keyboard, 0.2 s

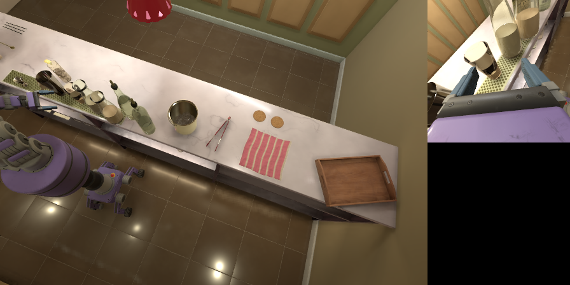R -981 1174 704, 85 39 36, 30 20 -93, 94. Base. Camera 1339, 5 94 34, 100 -5 0

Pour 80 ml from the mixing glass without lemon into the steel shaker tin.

> a11 f26 w17 k3 q6 l4
